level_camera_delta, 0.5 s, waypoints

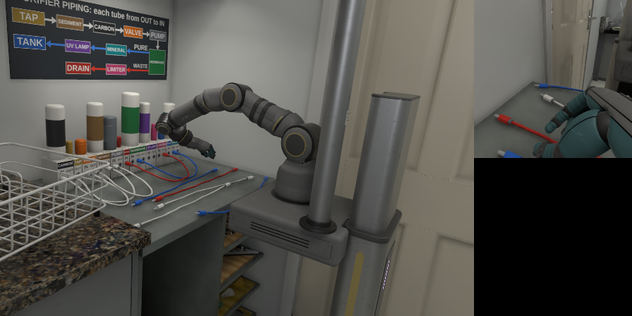R -75 369 1386, 32 71 63, 89 0 -45, 7, tips 13 25 104, 13 54 105, 6 36 62. Base. Camera 447, 2 26 97, 100 -9 0

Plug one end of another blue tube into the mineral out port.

R505514511500499500503t500497500i500502500m500499500
